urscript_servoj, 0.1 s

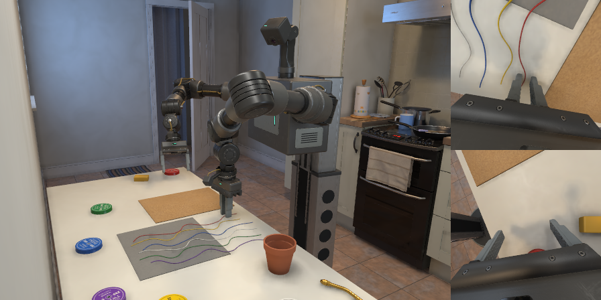R joints 95 50 -111 119 -45 3 72, 462 -194 44, 5 50 -87, 100 -9 1, 95. L joints 105 31 -127 131 -59 -8 -162, 390 234 12, 0 0 -100, 25 -97 0, 18. Torso joints 714. Base. Camera 768 1237 503, -34 -91 -25, -94 35 0
servoj([1.6577, 0.8705, -1.9361, 2.0762, -0.7805, 0.0589, 1.2647]) # right
rq_move(35) # right
servoj([1.8306, 0.5431, -2.2135, 2.2882, -1.0381, -0.1452, -2.8316]) # left
rq_move(214) # left
set_torso([0.714])
set_base([0.000, 0.000, 0.0000])

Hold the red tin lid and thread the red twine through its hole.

servoj([1.6780, 0.8968, -1.9312, 2.0769, -0.7993, 0.0907, 1.2530]) # right
servoj([1.8279, 0.5432, -2.2141, 2.2845, -1.0372, -0.1450, -2.8341]) # left
rq_move(213) # left
set_base([0.000, 0.000, -0.0005])
